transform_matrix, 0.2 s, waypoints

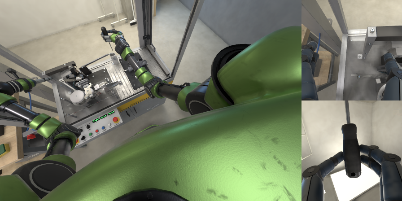R 889 -81 306, 86 48 -16, -49 87 -1, 25, tips 0 -21 144, 12 21 146, -12 22 146. L 720 448 280, 70 11 -70, -2 -98 -18, 126, tips 0 75 145, 12 -74 147, -12 -74 147. Camera 85 -25 825, 32 -17 -93, -48 -88 0
right matrix: -0.132 -0.491 0.861 0.889 -0.087 0.871 0.484 -0.081 -0.987 -0.011 -0.158 0.306; gripper: 0.025; thumb: 0.000 -0.021 0.144; index: 0.012 0.021 0.146; middle: -0.012 0.022 0.146
left matrix: 0.710 -0.018 0.704 0.720 -0.138 -0.984 0.114 0.448 0.691 -0.178 -0.701 0.280; gripper: 0.126; thumb: 0.000 0.075 0.145; index: 0.012 -0.074 0.147; middle: -0.012 -0.074 0.147

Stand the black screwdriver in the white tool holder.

right matrix: -0.147 -0.485 0.862 0.890 -0.071 0.875 0.479 -0.081 -0.987 0.009 -0.163 0.305; gripper: 0.010; thumb: 0.000 0.006 0.133; index: 0.012 -0.004 0.136; middle: -0.012 -0.004 0.135
left matrix: 0.709 -0.018 0.705 0.720 -0.138 -0.984 0.115 0.448 0.691 -0.179 -0.700 0.280
